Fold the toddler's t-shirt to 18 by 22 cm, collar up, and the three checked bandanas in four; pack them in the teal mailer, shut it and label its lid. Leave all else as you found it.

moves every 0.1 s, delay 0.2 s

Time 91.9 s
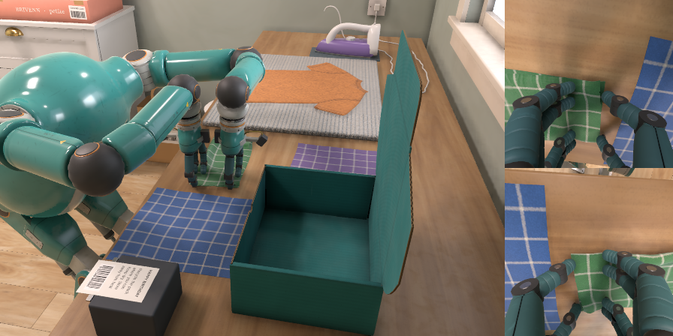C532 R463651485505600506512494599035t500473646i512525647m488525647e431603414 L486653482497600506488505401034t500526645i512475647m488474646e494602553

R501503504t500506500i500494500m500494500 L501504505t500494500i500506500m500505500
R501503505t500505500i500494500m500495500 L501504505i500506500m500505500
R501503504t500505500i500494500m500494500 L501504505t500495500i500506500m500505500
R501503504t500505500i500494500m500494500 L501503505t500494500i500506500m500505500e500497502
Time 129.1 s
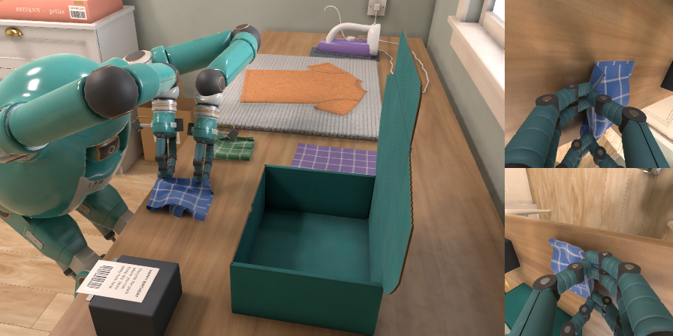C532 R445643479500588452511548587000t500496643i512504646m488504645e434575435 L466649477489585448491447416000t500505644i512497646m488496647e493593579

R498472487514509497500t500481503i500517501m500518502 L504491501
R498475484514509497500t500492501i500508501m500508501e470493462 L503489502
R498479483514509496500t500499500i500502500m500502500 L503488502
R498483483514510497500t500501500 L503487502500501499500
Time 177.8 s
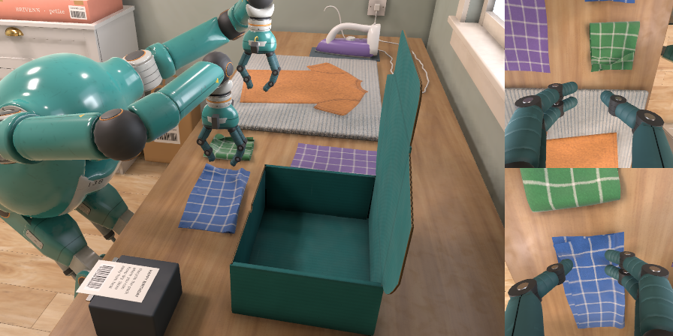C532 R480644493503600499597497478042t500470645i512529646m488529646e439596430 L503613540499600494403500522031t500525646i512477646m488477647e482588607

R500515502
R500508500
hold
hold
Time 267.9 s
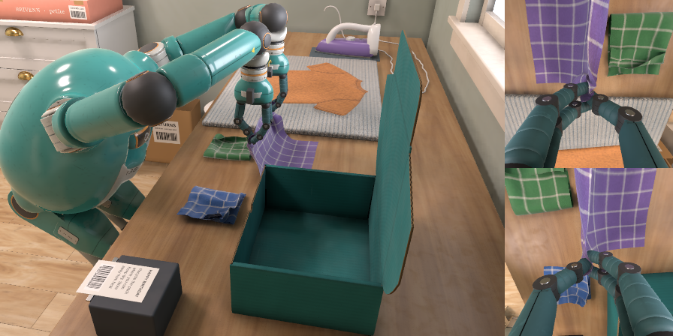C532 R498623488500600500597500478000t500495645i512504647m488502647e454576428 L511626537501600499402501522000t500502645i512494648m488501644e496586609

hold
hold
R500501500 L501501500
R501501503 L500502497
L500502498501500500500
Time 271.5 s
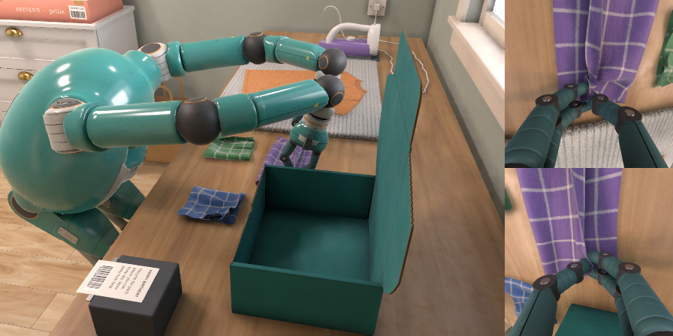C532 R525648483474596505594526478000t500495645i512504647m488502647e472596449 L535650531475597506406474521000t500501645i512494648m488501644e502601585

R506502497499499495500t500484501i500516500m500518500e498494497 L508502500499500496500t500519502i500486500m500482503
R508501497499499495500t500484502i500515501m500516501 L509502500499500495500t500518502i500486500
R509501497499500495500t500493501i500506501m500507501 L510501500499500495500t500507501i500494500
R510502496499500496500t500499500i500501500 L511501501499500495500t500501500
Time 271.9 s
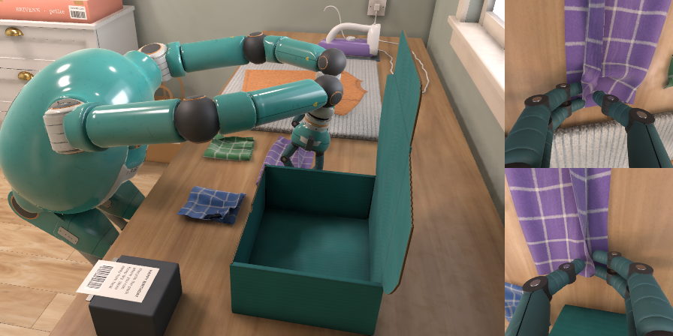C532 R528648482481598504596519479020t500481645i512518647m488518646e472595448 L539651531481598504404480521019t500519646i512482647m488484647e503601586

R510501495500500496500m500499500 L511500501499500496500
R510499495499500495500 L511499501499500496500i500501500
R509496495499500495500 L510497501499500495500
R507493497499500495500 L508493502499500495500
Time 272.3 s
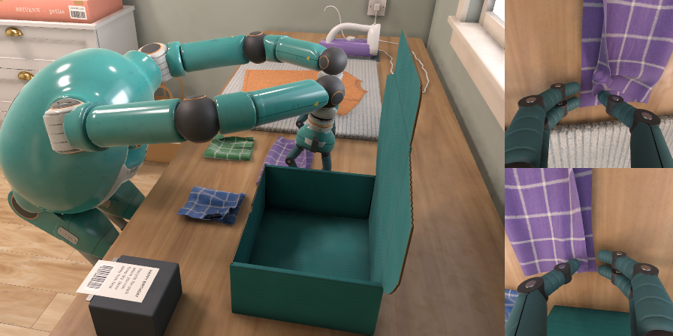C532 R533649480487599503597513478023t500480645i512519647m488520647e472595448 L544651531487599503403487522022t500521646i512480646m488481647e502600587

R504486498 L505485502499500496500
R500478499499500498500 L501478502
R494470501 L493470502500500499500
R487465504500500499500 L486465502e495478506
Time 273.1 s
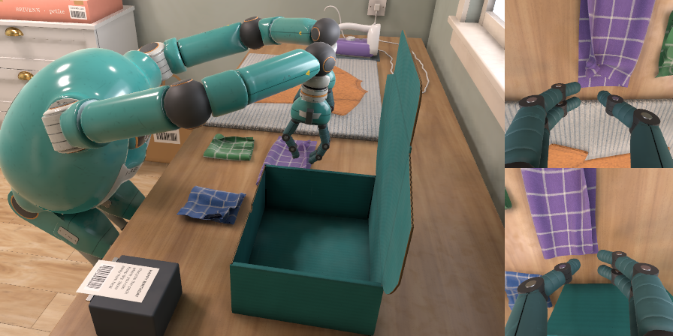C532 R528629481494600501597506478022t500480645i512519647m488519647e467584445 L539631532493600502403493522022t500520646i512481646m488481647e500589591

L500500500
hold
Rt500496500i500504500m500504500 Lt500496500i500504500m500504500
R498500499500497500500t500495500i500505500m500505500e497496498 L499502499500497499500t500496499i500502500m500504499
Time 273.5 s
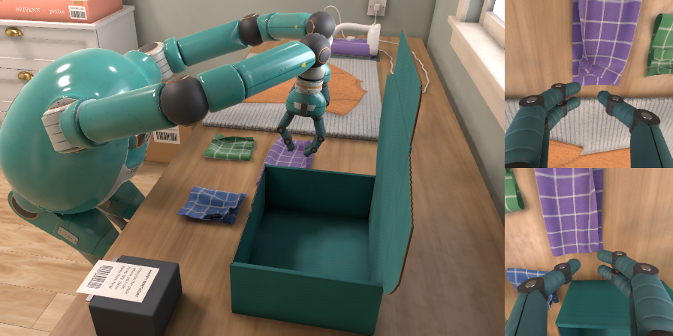C532 R527628482493600501597507478022t500480645i512519647m488519647e467584444 L537630532493600502403493521022t500520646i512481646m488481647e500588592

R496500498500494499500m500504500 L497505497500494499500t500486495i500510497m500511496
R494500496500489499500i500502500 L495507496500490499500t500497499i500502499m500503499
R492501495501486499500 L494509495501486499500t500491497i500508498m500508498
R490500494501484499500 L494510494501483498500t500505503i500497502m500496502
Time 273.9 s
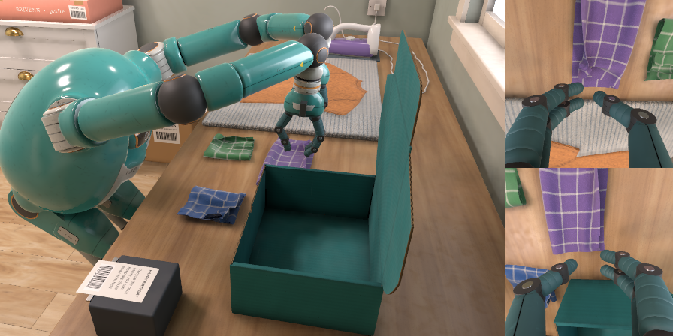C532 R525628481494600501599506487031t500475645i512524647m488524647e466583442 L536632531494600501401494513006t500511643i512488645m488489645e500589592

R490500494500482498500 L493510493500482498500t500498500i500502500m500502500
R490501495500482498500 L493510494500482498500t500506503i500497502m500496502
R490501496501482499500 L494510495501482498500t500504501i500498501m500497501
R490501496501482499500 L495510495501482498500t500504501
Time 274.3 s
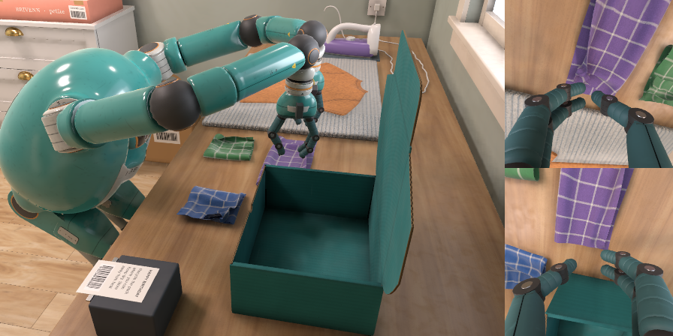C532 R521628478497600500599503513032t500475645i512524647m488524647e463583436 L533636529497600501401497487006t500512644i512488646m488489646e500590594

R490501495500482498500e492499488 L495510495501482498500
R490502496500483498500e492498489 L495510495500482497500
R490501497500483499500 L495509496500483498500
R490502497500482499500 L497508497500486499500
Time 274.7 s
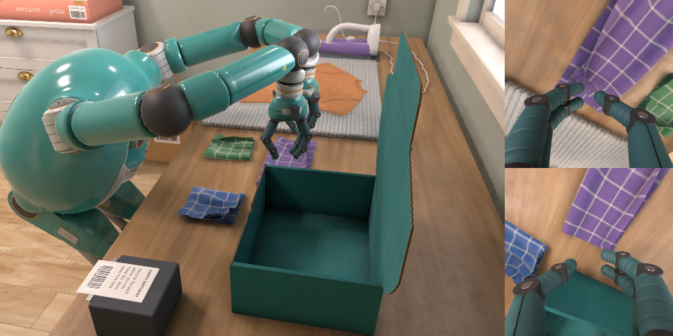C532 R517629477499600500592501539032t500475645i512524647m488524647e459583431 L531640526501600501408501461013t500516645i512486647m488486647e500591594

R490502498501482499500 L498508497500490499500
R489503498501482500500 L498508497500494499500
R489503498500482500500 L498508497
R489503499500482500500 L498508497
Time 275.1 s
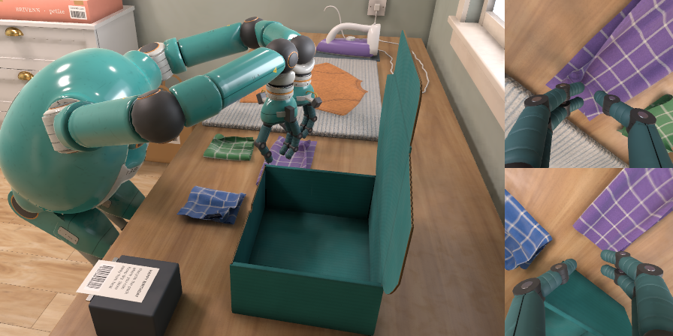C532 R512630476500600500578500562032t500475645i512524647m488524647e457584426 L530644525502600501416503446013t500516645i512486647m488486647e500592594

R490504499500482500500 L498507497
R491504499500482501500e497500496 L499507498
R492502500500482501500 L499507499
R494501501500482500500 L500508499
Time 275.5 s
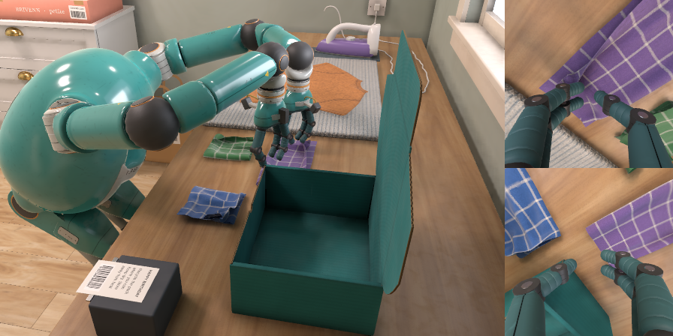C532 R508631475500600500558500581032t500475645i512524647m488524647e455585423 L529647524502600501416503446013t500516645i512486647m488486647e501593593

R495501500500483500500 L500508500
R496500500500483500500 L500507500
R497500501500485500500 L500507500
R499500501500488500500 L500506500
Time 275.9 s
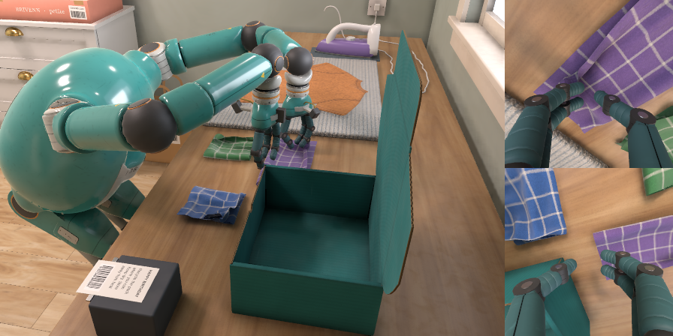C532 R505632475500600500535500594032t500475645i512524647m488524647e454586422 L529651524502600501416503446013t500516645i512486647m488486647e501594593

R500500500500492500500 L500504500
R500500500500496500500
hold
hold
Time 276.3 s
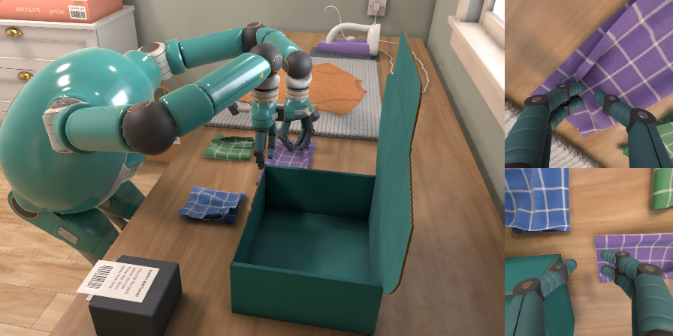C532 R505632475500600500522500598032t500475645i512524647m488524647e454587422 L529652524502600501416503446013t500516645i512486647m488486647e501595593

L501500500t500504500i500495500m500496500
L502500501t500513500i500487500m500487500
L502501502t500520500i500479500m500480500
L503500502t500518500i500481500m500481500
L503500501t500512500m500488500
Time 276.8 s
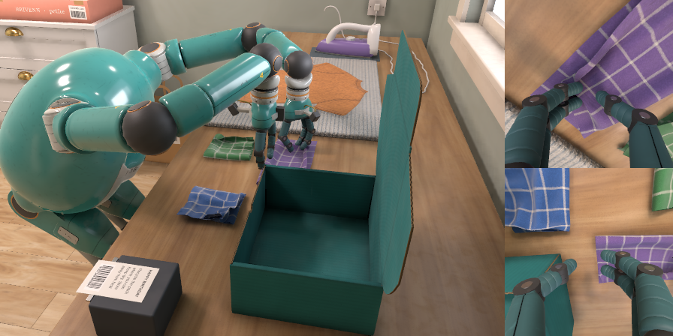C532 R505632475500600500522500598032t500475645i512524647m488524647e454587422 L529652524502600501416503446027t500523645i512479647m488479647e501596594

L502500501t500508500i500491500
L502500502t500506500i500493500
L503500502
L503500502
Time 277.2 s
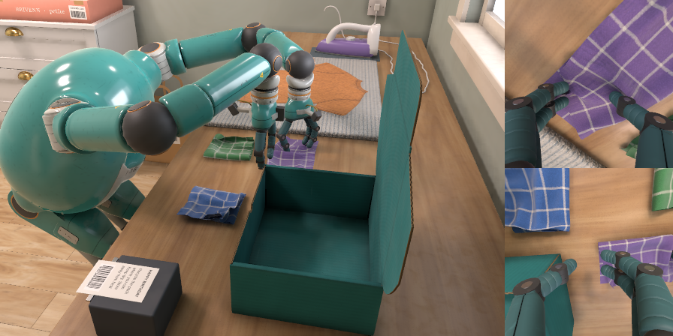C532 R505632475500600500522500598032t500475645i512524647m488524647e454587422 L530652525502600501416503446057t500538645i512464646m488464647e501596594

L503501502t500501500i500499500
L503500502t500499500m500501500
L502500501t500494500i500504500m500504500
L502500501t500489499i500508500m500508499
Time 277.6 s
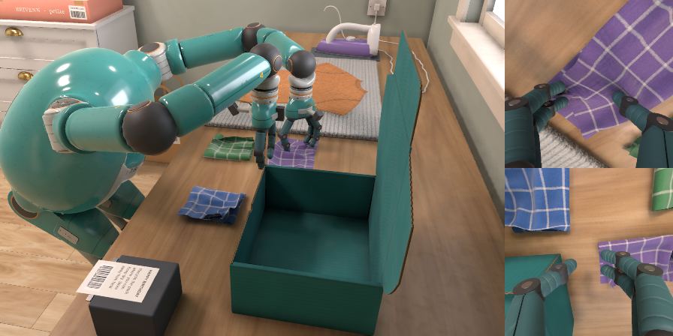C532 R505632475500600500522500598032t500475645i512524647m488524647e454587422 L532652526502600501416503446061t500541645i512460646m488464647e501596594

L503500502t500488498i500510499m500510498
L503500502t500503500i500499500m500496500
L503500501
L502500501
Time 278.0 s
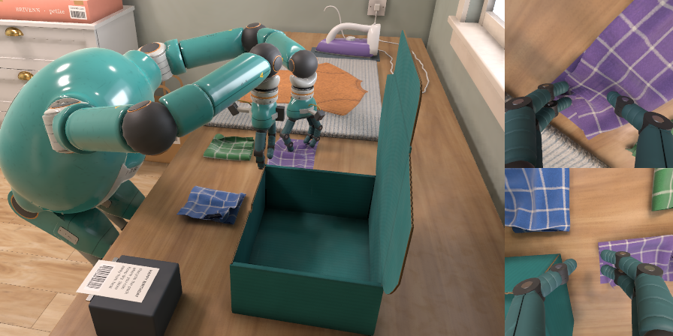C532 R505632475500600500522500598032t500475645i512524647m488524647e454587422 L533652526502600501416503446043t500530644i512468646m488472646e501596594

L501499501i500498500
L501497501
L501493500
L500485500
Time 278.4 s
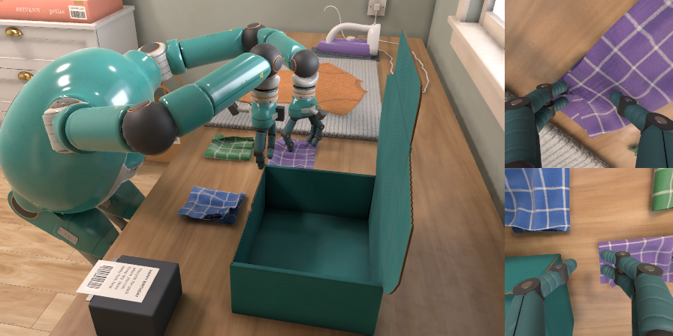C532 R505632475500600500522500598032t500475645i512524647m488524647e454587422 L534652527502600501416503446057t500538645i512463646m488464647e501596594

L499477500
L497468498e496483496
L494464497e495479494
L495476497
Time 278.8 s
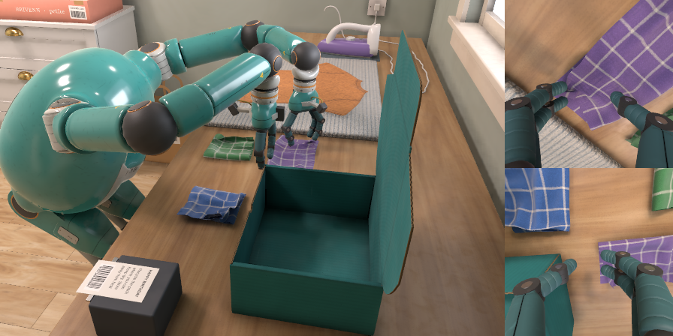C532 R505632475500600500522500598032t500475645i512524647m488524647e454587422 L534644527502600501416503446057t500538645i512463646m488463647e500591594

L498492499
hold
hold
R500501500t500504500i500497500m500497500 L501499497500497500500t500496500i500504500m500504500
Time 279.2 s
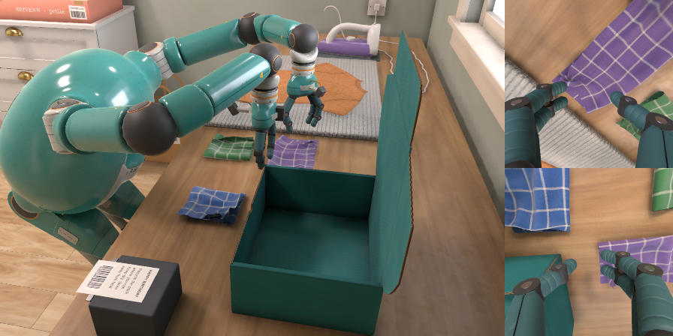C532 R505631476500600500522500598032t500475645i512524647m488524647e454587422 L532636526502600501416503446057t500538645i512463646m488463647e499588593

R500502502501500499500t500505499i500495499m500495499 L501497492500494500500t500488500i500512500m500512500
R500503503501500498500t500503500i500497500m500497500e497497498 L501496486500490501500m500512500
R501504504501500497500t500506498i500494498m500495498 L501496482500486501500t500488500i500512500m500512500
R501505505501499496500t500500501i500500501m500500501 L501497479500483501500t500496499i500503499m500503499
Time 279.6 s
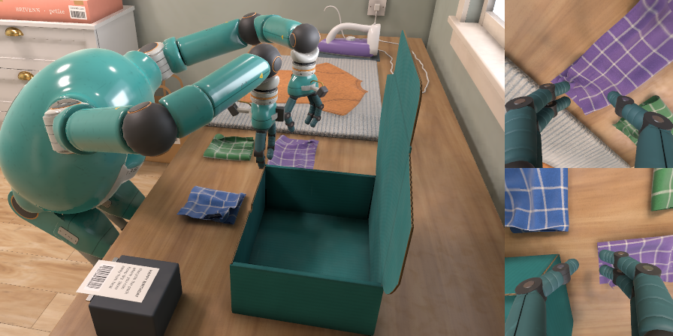C532 R505632476502600501522499598024t500479645i512520646m488520646e454587422 L533635523502600501421502439040t500529645i512472647m488472647e499587589

R501506506502499496500i500501501m500501501 L501498476500482502500t500487496i500510497m500510497
R502506506502500496500i500502501m500502501 L500499474500482502500t500498500i500501500m500502500
R502507506501500497500t500499500 L499499473500482501500t500489497i500509498m500509498
R501507506501500497500 L499500472500483500500t500503503i500499502m500499502
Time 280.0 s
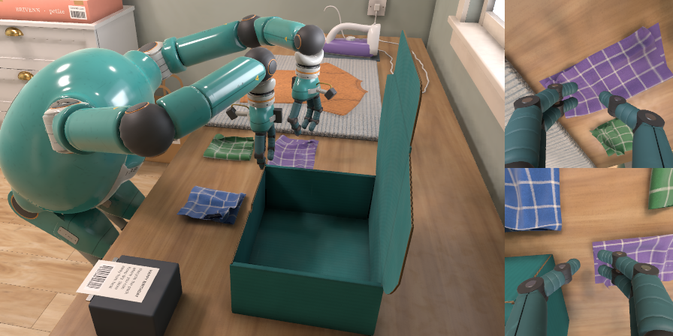C532 R506635479508600503521496598024t500479646i512520647m488520647e453588421 L533634512499600501440500420021t500519643i512480645m488481645e499587577

R502507507 L499502469501484500500t500496499i500504499m500504499
R502508507 L499507466502486500500t500505502i500497501m500497501
R502509507 L498511464502488499500i500498501
R502510507 L497514464502489499500m500497501
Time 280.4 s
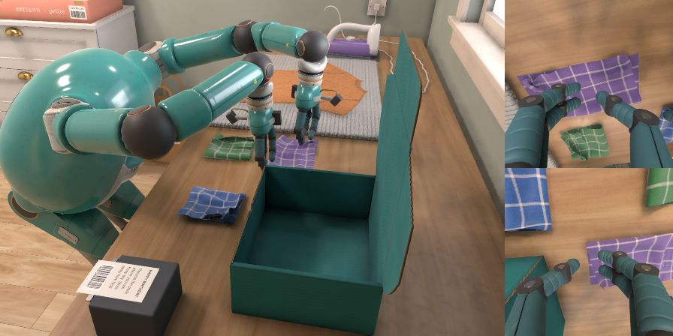C532 R507638482510599503521494598025t500479645i512520647m488521647e454589421 L532635499498600503460502408018t500517644i512482645m488483645e495588561

R503510507500500499500 L497517465502489499500
R502512505 L497520471502491499500
R501512504 L497521479502494499500
R500511503 L498519487501496499500
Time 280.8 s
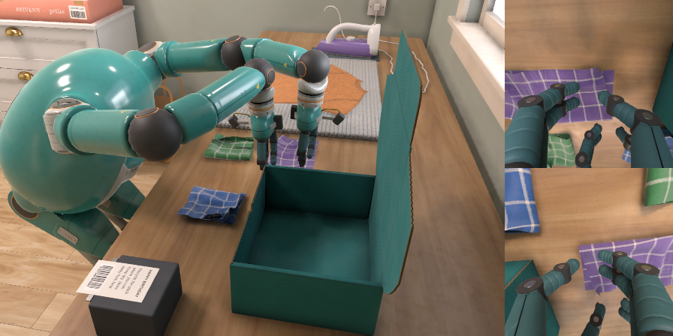C532 R508642484511599503521494598025t500479645i512520647m488521647e456591423 L531642485499600505475505403024t500521645i512479647m488480646e486594540

R500508501 L499515493
L500508497
R500501500
hold
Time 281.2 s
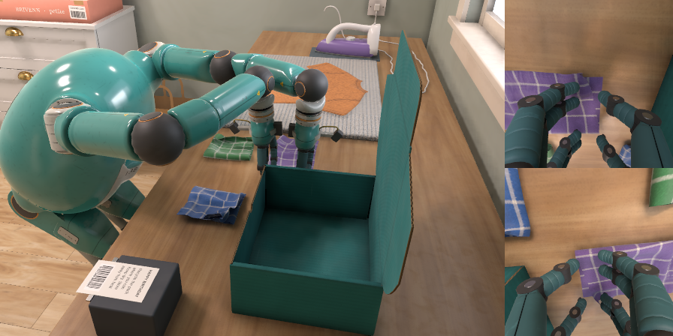C532 R508646485511599503521494598025t500479645i512520647m488521647e457593423 L530648481500600506478506403024t500521645i512479647m488480646e482599534

hold
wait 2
R500502500 L500502500
R501504500 L500504500
R501506500 L500506500
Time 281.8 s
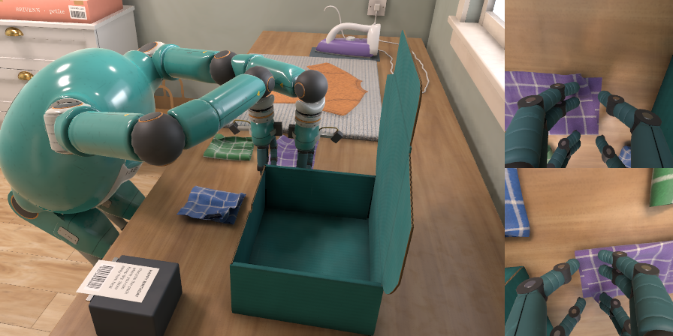C532 R508646485511599503521494598025t500479645i512520647m488521647e457593423 L530649481500600506478506403024t500521645i512479647m488480646e482599534

R501507499 L500507501
R501508499 L500508501
R502508500 L501508501
R501507500 L501507500
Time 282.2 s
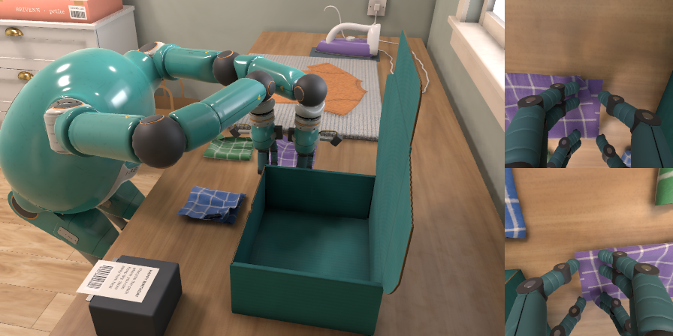C532 R509649485511599503521494598025t500479645i512520647m488521647e457594423 L530652481500600506478506403024t500521645i512479647m488480646e484600536

R501505500 L500506500
Lt500501501
L501506501
Lt500502501
